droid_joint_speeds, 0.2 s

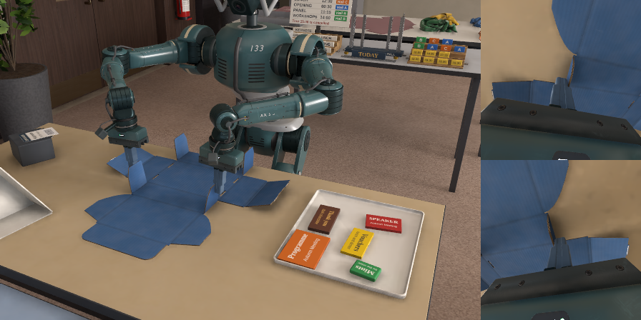R joints 92 28 -98 74 96 -82 46, 554 -146 69, 0 6 -100, -1 -100 -6, 0. L joints 88 30 -91 75 91 -83 45, 557 147 65, 2 -8 -100, -1 -100 8, 0. Torso joints 303. Base. Camera 1531 695 709, -80 -40 -45, -44 90 -1

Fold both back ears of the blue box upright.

[-0.04, -0.29, 0.04, -0.12, -0.03, -0.01, 0.17, 1.00, -0.03, -0.28, 0.03, -0.11, -0.04, -0.01, 0.18, 1.00, 0.000, 0.000, 0.000, 0.00]
